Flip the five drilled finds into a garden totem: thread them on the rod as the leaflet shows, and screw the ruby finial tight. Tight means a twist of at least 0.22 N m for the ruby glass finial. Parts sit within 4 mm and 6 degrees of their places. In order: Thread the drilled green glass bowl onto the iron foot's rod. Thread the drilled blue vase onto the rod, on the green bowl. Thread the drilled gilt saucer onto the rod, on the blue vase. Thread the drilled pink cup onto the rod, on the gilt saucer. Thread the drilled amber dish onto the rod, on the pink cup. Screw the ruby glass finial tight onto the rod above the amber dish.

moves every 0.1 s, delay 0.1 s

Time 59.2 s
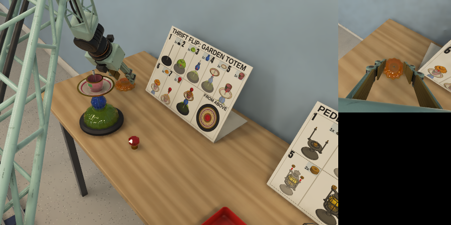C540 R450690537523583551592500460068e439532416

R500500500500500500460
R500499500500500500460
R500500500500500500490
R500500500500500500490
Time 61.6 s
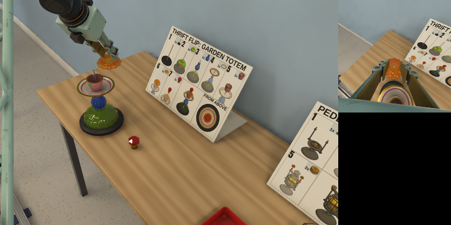C540 R442641505522582553592501460042e434482388

R490468462
R489477458498501500500
R489492458
R491506462
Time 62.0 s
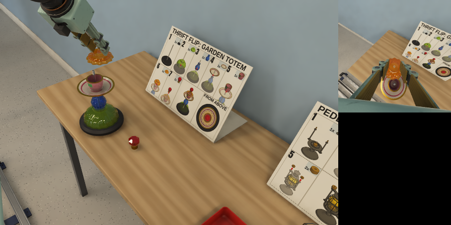C540 R437628488523582552591501459042e432467374

R493515471
R495516478
R498513486
R499508492
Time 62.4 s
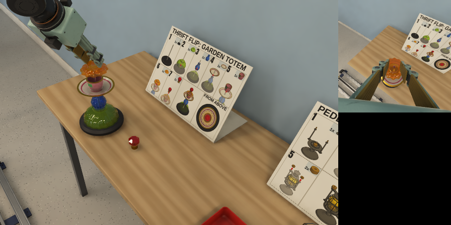C540 R434633476523582552591500458042e429464370

hold
hold
R500500499
hold
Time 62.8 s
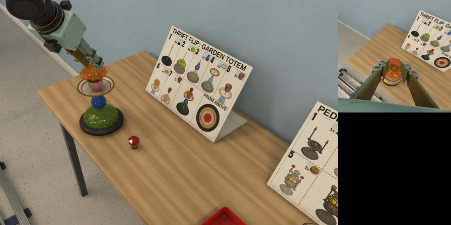C540 R434635475523583551591500458042e428465371

R500500500
hold
R499502500
R499504500
R500505500
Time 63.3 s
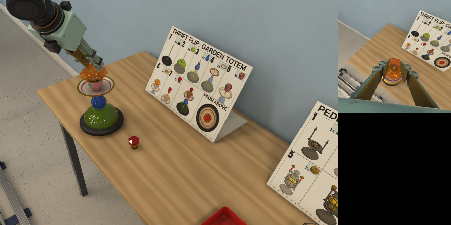C540 R434635475523583551591500458042e428465371

R500505500
R500505500
R500505500
hold
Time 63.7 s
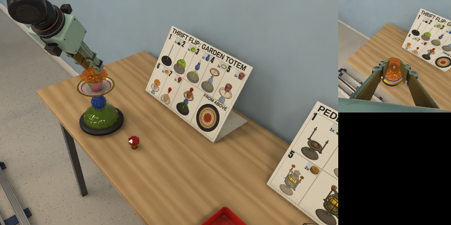C540 R434638475523583551591500458042e428467372

hold
hold
R500502500
R500504500
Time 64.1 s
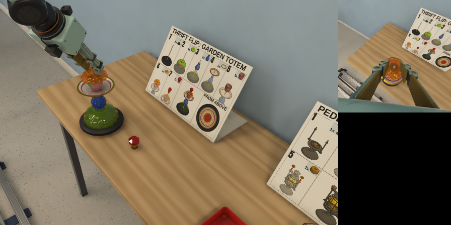C540 R434638475523583551591500458042e428467373

R500506500
R500507499
R500506500
R500503500
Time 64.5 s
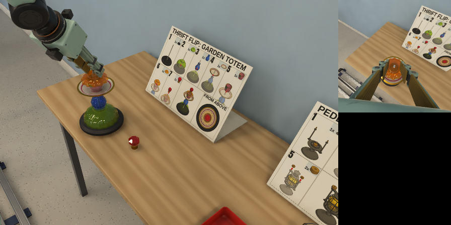C540 R434641475524583551591500458042e428469374

R500501500
hold
hold
R500501500500500500526
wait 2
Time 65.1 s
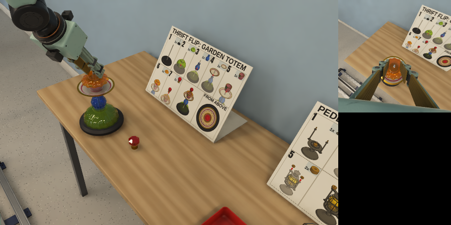C540 R434642475524583551591500458042e427469375

R500500500
hold
hold
hold
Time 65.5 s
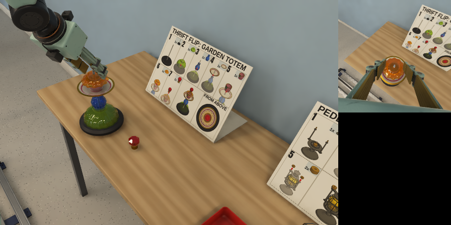C540 R434642475524583551591500458068e427469375

hold
R501497495
R502493487
R506489474499501501500
R510491463496501502500
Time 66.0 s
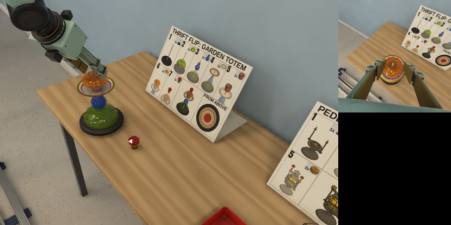C540 R435640471523583551591500458068e428467373

R518500458492501504500
R525510458489502506500
R525517470489502506500
R520519480490502505500
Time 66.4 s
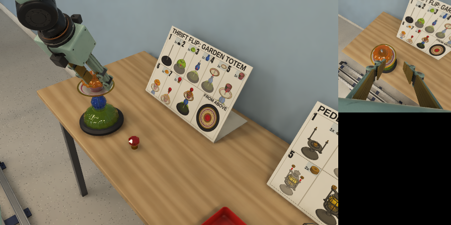C540 R443640454519589541590501456068e435460366

R516520486490502504500
R515519490492501504500
R513517492493501504500
R511515494493501503500
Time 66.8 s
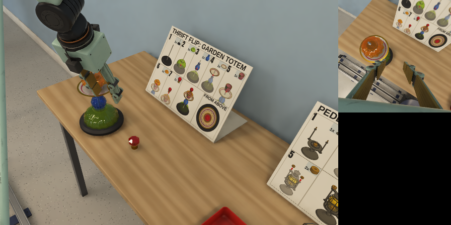C540 R450648449514594530589502455068e442462370

R510515494494501503500
R511516495494501503500
R512516495493501503500
R513519495493501504500
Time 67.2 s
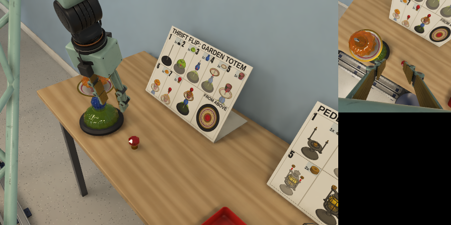C540 R455655447510597521588501453068e448466375

R515524494492501504500
R518527493491501505497
R519530493491502505500
R521533493492502505500
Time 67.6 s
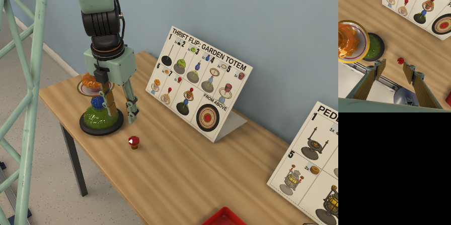C540 R462665444504600508587500451068e456474383

R518532493494501503500
R514527495497500502500
R508518496
R504511499500500500500
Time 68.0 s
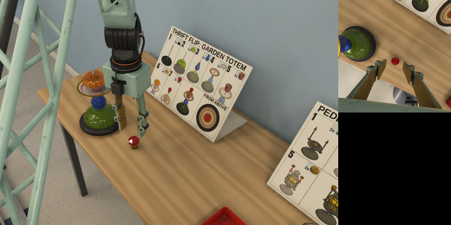C540 R469678442499600500587500450065e464486392

R501505499
hold
hold
hold
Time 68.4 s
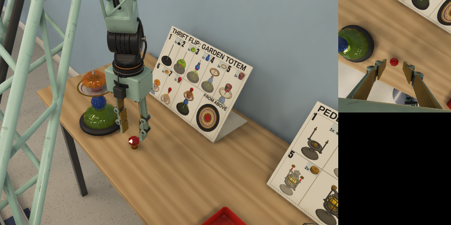C540 R470680441500600500587500450065e466488393

hold
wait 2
R500506501
R499512501500500500495
R499519501
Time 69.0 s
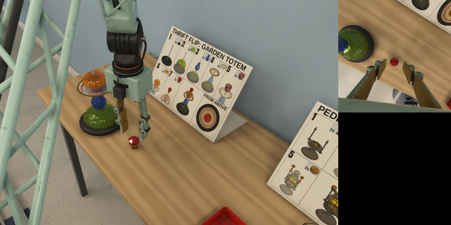C540 R469681441500600500587500450065e465489394

R499522500
R500521500
R500516500
R499511499
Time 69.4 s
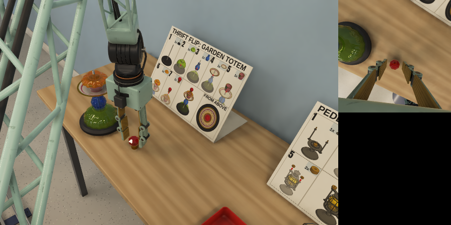C540 R469690442500600499587500450060e466496398

R499507500
hold
hold
R500500499500500500460
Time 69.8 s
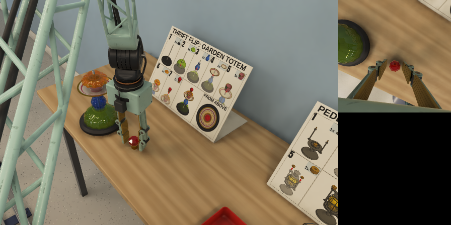C540 R469693442500600500587500450060e466498400

R500500500500500500460
R500500500500500500460
R500500500500500500460
R500500500500500500461
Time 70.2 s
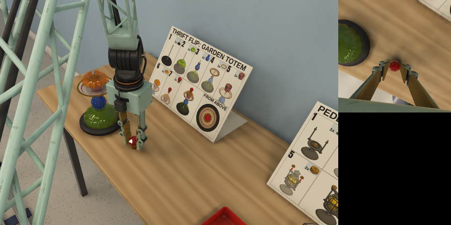C540 R469693442500600500587500450038e466498400

hold
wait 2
R499495501
R497487503
R495474505
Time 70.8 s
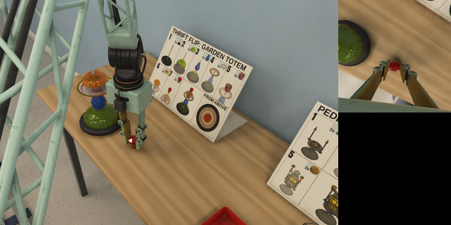C540 R469692442500600500587500450038e465498400

R492463508500499500500
R490455510499496500500
R488452512499494500500
R488451513499493500500
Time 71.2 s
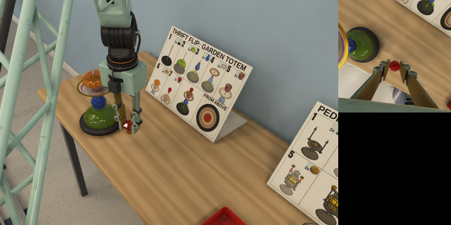C540 R465675446500600500589500454038e462487393

R487451515499493500500
R485453516499492500500
R483454517500491500500
R481456519500491501500
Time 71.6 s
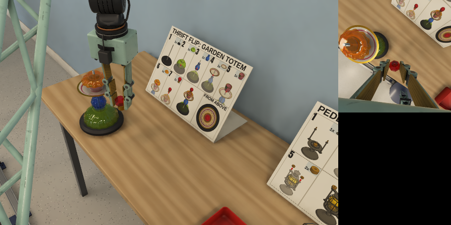C540 R459654452501600500593499464038e457475383

R479458522500491501500
R475464527499492501500
R472470529500493500500
R471481530500494500500
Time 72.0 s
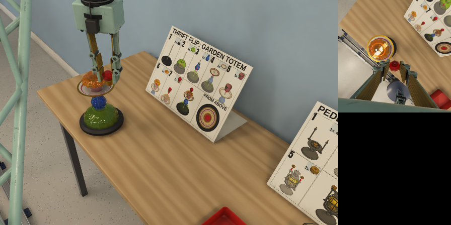C540 R449636462500600499597500477038e451469378

R472490528501495501500
R477499525501497501500
R482503519
R488504513
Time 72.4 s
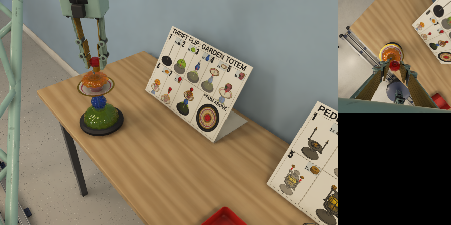C540 R437632473501600499598499483038e445473381

R493504507
R497502503
hold
hold
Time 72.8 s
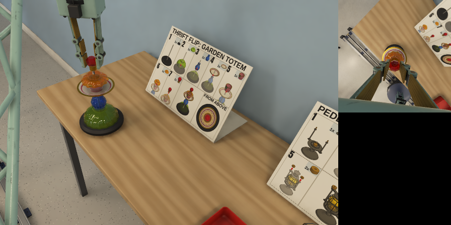C540 R434633476500600500598500483038e443476384

hold
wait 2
R500501500
R499503500
R499504500
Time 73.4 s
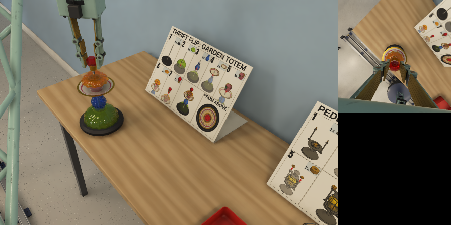C540 R435633476500600500598500483038e443476383

R500504500
R500504500
R500504500
R500504500
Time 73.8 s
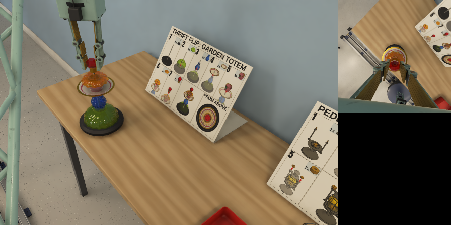C540 R434635476500600500598500483038e443477384

R500504500
R500500500
hold
hold
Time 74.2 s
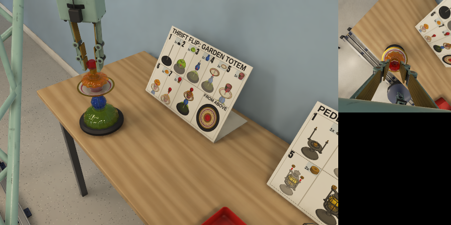C540 R434636476500600500598500483038e443477385

hold
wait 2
R500500500500503500500
R500500500500517500500
R500500500500532500500
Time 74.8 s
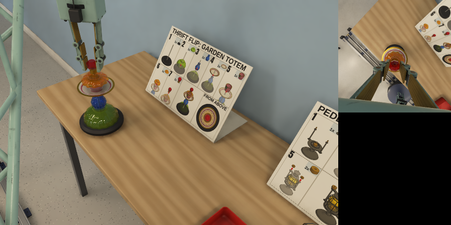C540 R434636476500600500598500481038e443477385

R500500500500539500500
R500500500500540500500
R500500500500540500500
R500500500500540500500
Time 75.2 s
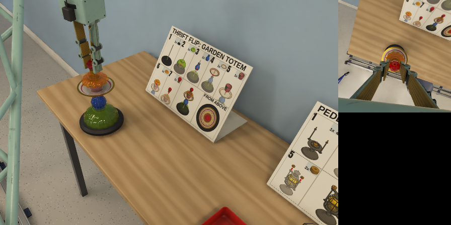C540 R434636476500600500574500432038e443477385

R500500500500540500500
R500500500500540500500
R500500500500539500500
R500500500500539500500
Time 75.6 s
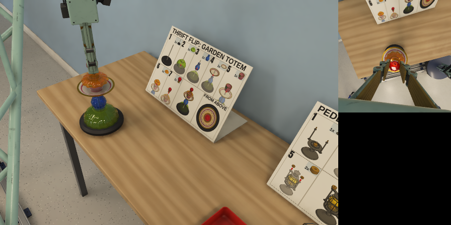C540 R434636476500600500520500402038e443477385

R500500500500540500500
R500500500500540500500
R500500500500539500500
R500500500500539500500
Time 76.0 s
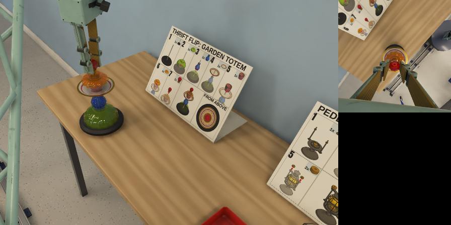C540 R434636476500600500460500408038e443477385

R500500500500540500500
R500500500500540500500
R500500500500540500500
R500500500500540500500
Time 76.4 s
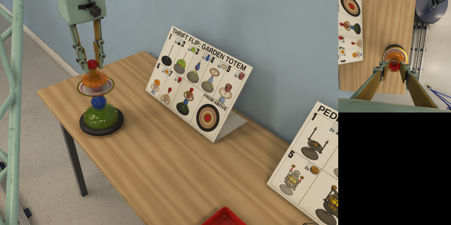C540 R434636476500600500414500448038e443477385

R500500500500540500500
R500500500500540500500
R500500500500539500500
R500500500500540500500
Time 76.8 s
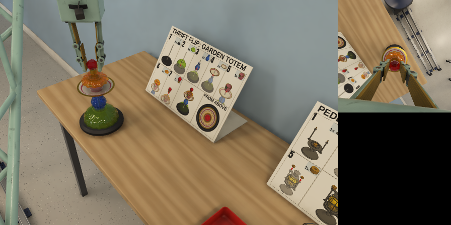C540 R434636476500600500400500508038e442477385

R500500500500540500500
R500500500500539500500
R500500500500540500500
R500500500500540500500
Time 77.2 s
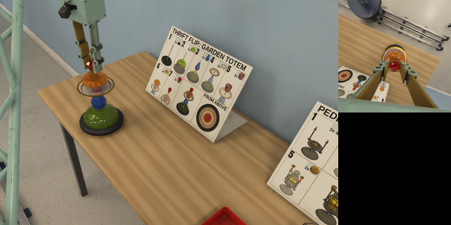C540 R434636476500600500423500564038e442477385

R500500500500540500500
R500500500500539500500
R500500500500540500500
R500500500500540500500
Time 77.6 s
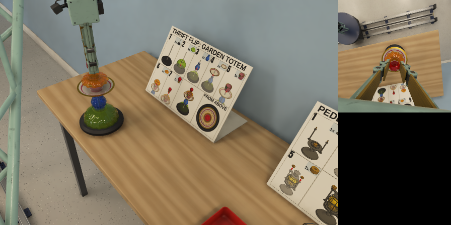C540 R434636476500600500474500597038e442477385

R500500500500540500500
R500500500500540500500
R500500500500540500500
R500500500500539500500
